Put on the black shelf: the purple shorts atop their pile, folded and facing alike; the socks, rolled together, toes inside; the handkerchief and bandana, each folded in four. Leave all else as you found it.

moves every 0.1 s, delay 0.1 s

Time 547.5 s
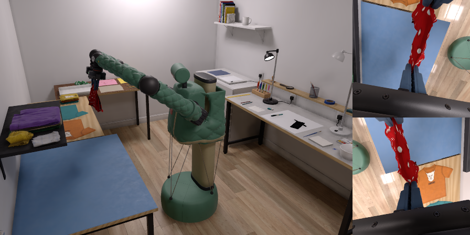C524 R345649747482598492411480459003e371640868 L358649719482598491589520541003e463617643

R498466504499500503500e512476498 L498466504499500502500
R499465504e510480496 L498466504499500503500
R499464503499500502500e506486492 L499464504499500503500
R499466502499500502500e504489491 L498467502499500502500
R499472501500500502500e507486493 L498473501499500502500
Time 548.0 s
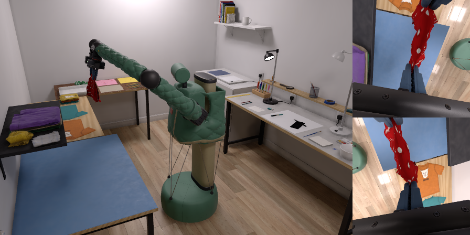C524 R344631749478597490412476460003e377629868 L356631722478597490588524541003e464610650

R500480500500500502500e509484496 L499480501
R501489500e506490497 L501488500
R502495500
hold
hold
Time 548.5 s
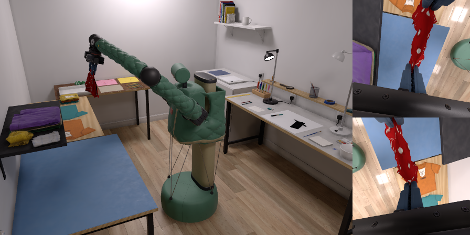C524 R343624750476597490412474460003e381622867 L355624722477597490588525540003e464607654

hold
hold
R503497499 L504498499
R504497498 L505498499
hold
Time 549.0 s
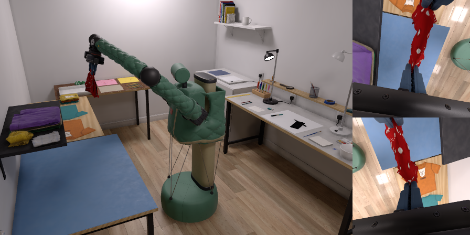C524 R343624750476597490412474460003e381622867 L355624722477597489588525540003e464607654

hold
hold
hold
hold
L502498499 B503500500
